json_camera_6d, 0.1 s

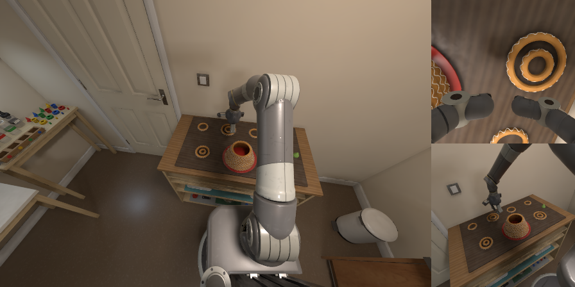R 111 -116 1018, 0 49 87, -1 -87 49, 18, tips 0 -22 158, 30 125 157, 0 19 160, -30 124 157. Base. Camera 872, 0 -61 -79
{"arm": {"position": [0.111, -0.116, 1.018], "rotation": [-1.000, 0.006, -0.006, -0.008, -0.874, 0.486], "gripper": 0.018, "thumb": [0.000, -0.022, 0.158], "index": [0.030, 0.125, 0.157], "middle": [0.000, 0.019, 0.160], "ring": [-0.030, 0.124, 0.157]}, "base": [0.000, 0.000, 0.000]}

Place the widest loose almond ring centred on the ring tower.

{"arm": {"position": [0.105, -0.119, 1.061], "rotation": [-1.000, 0.006, -0.007, -0.008, -0.879, 0.478], "gripper": 0.018, "thumb": [0.000, -0.022, 0.158], "index": [0.030, 0.125, 0.157], "middle": [0.000, 0.019, 0.160], "ring": [-0.030, 0.124, 0.158]}, "base": [0.000, 0.000, 0.000]}
